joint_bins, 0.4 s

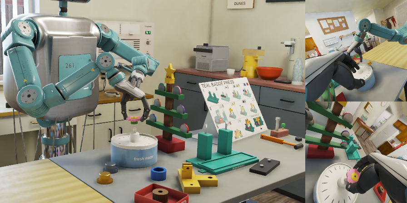R joints 41 21 -36 111 27 -90 26, 506 -102 167, 0 3 -100, 94 34 1, 48, tips 16 15 124, 22 77 125, 4 78 125. L joints 47 51 -61 131 50 -38 40, 382 32 207, -3 -54 -84, -73 59 -35, 33, tips 16 -23 124, 22 -71 125, 4 -71 125. Torso joints 344. Base. Camera 1276 -1241 488, -51 84 -19, 85 53 3

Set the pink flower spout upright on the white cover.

129 127 124 127 125 129 126 87 128 128 128 128 128 128 128 128 128 128 128 128 128 128 128 128 88 128 128 128 128 128 128 128 128 128 128 128 128 128
